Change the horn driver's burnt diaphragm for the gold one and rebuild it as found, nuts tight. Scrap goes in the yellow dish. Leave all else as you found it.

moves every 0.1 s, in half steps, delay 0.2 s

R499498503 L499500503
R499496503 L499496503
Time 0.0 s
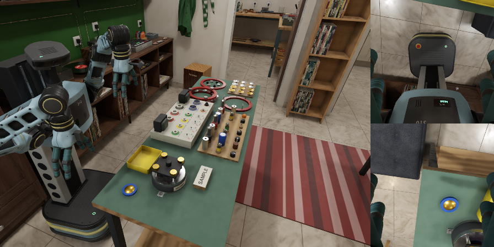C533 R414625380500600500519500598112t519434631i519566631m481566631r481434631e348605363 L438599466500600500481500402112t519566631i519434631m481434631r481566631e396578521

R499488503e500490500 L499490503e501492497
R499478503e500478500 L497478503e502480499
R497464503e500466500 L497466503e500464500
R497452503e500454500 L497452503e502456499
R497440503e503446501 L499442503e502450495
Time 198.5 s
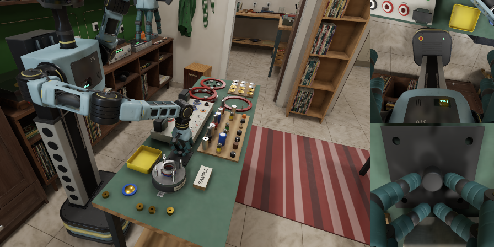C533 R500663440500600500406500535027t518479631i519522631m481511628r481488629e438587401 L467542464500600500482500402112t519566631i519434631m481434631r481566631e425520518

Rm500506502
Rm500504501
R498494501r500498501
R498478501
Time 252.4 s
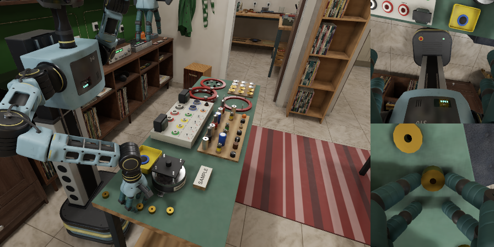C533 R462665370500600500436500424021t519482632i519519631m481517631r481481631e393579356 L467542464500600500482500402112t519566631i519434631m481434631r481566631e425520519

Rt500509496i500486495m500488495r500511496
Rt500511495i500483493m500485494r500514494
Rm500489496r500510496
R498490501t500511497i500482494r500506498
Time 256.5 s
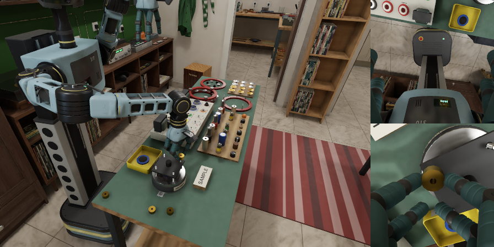C533 R497639409500600500430500429019t519483631i519519631m481511629r481487629e427572380 L467542464500600500482500402112t519566631i519434631m481434631r481566631e425520519

R499510503t500508497i500486495m500495498r500505498
hold
Ri500487495
Rt500507498i500488496m500500501r500500501
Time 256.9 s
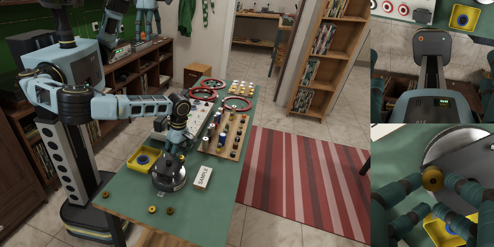C533 R497641409500600500430500429018t519484631i519518631m481507627r481491628e427573380 L467542464500600500482500402112t519566631i519434631m481434631r481566631e425520519

Ri500489496
Rt500506498m500501500r500499500
Ri500490497m500502500r500498500
R496502501t500504499i500492498m500504501r500496501
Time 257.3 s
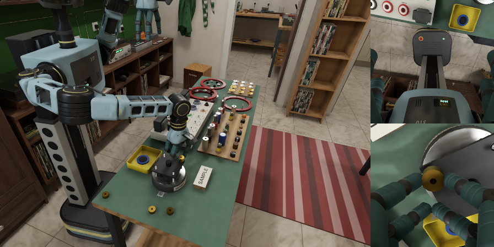C533 R497642409500600500430500429019t519484631i519518631m481507628r481491628e427573380 L467542464500600500482500402112t519566631i519434631m481434631r481566631e425520519

R496508501i500493498
R499510503500526500500t500505498i500491497m500501500r500499500
R507506508500574500500t500506498i500490497m500499500r500501500e512498517
R515500512500618500500i500489496m500498499r500502499
R520498510500646500500t500509497i500487495m500496498r500504498
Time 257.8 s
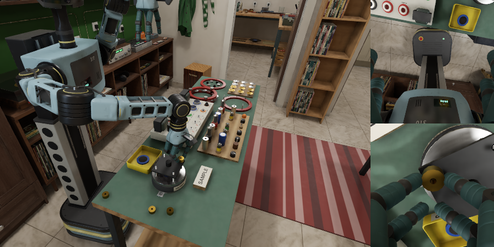C533 R497643409500600500425500434019t519483631i519518631m481510629r481488629e428573380 L467542464500600500482500402112t519566631i519434631m481434631r481566631e425520519

R523498505500654500500m500496498r500504498
R523498500499658498500m500497499r500503499
R521498495497658499500
R519498489497658499500
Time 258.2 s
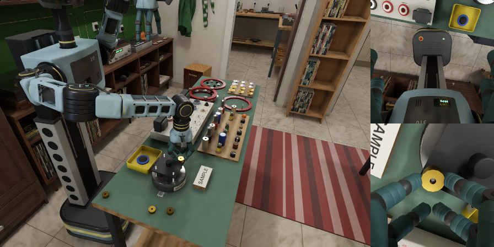C533 R501643410500600500400500506018t518484631i519518631m481507627r481492627e430573384 L467542464500600500482500402112t519566631i519434631m481434631r481566631e425520519

R516498486500656500500t500507497i500488496m500500501r500500501
R513498483500656500500t500507498m500501501r500499501e506494517
R508498480499658498500i500489497
R503498478499658498500t500507498i500490497m500501500r500499500
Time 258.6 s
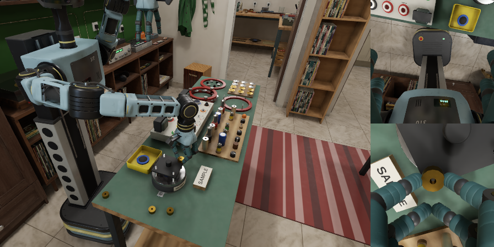C533 R504643408500600500442500582018t518484631i519518631m481507628r481491628e432573387 L467542464500600500482500402112t519566631i519434631m481434631r481566631e424520519

R496498478499658498500t500504499i500495499
R492498477502658499500t500501500i500501500m500499500r500501500
R493498486500604500500t500498500i500502500m500502500r500498500
R498498501500510500500t500496499i500504499m500504500r500496500
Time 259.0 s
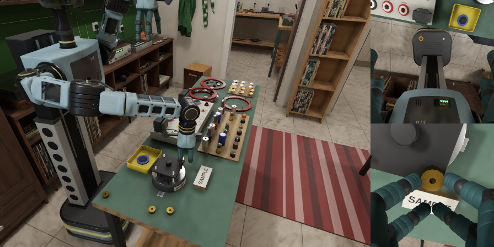C533 R505643404500600500527500596019t518483631i519518631m481508628r481491628e431571386 L467542464500600500482500402112t519566631i519434631m481434631r481566631e425520519

R503498516500420500500t500494499i500506499m500510501r500491501
R502498525500368500500i500505500m500511502r500490502
R499498528500348500500t500498500i500501500m500510502r500491502
R495500527498344501500m500507502r500494502
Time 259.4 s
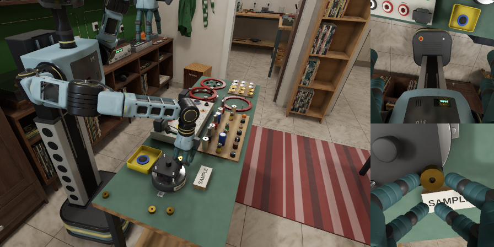C533 R505643404500600501533500595029t518478631i519523631m481513629r481485629e432572387 L467542464500600500482500402112t519566631i519434631m481434631r481566631e425520519

R490498525500342500500m500505501r500496501
R485498522500342500500m500503501
R479498520500342500500
R476498515500342500500e493498487
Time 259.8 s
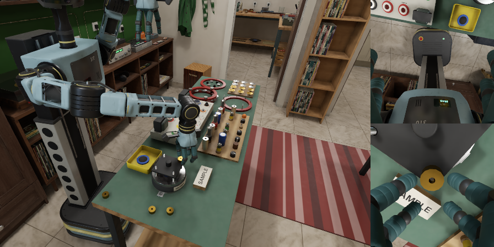C533 R504643408500600500448500585031t518477631i519523631m481522631r481478631e432573387 L467542464500600500482500402112t519566631i519434631m481434631r481566631e425520519

R474498509500342500500e490494484
R474498505500344500500
R472500499500344500500t500504500i500496500m500495500r500504500
R475498494500344500500
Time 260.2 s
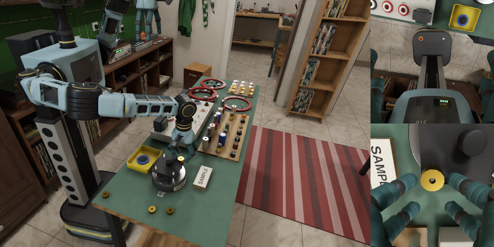C533 R501643410500600500401500513030t518477631i519523631m481523631r481477631e430572384 L467542464500600500482500402112t519566631i519434631m481434631r481566631e425520519

R478498493500368500500t500504500i500496500m500495500
R487498494500416500500t500504500i500496500m500496500r500504500
Rt500504500i500496500
Rt500511496i500483494m500484493r500516494
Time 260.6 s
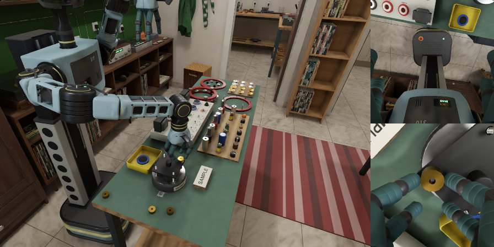C533 R497643409500600500423500436023t518481631i519520631m481518631r481481631e427573380 L467542464500600500482500402112t519566631i519434631m481434631r481566631e425520519

Rt500521490i500468483m500469483r500530484
Rt500525487i500463477m500467478r500532479
R499498503500508500500t500519490i500469483m500482489r500517489
R505498507500548500500t500516493i500473486m500486492r500514492
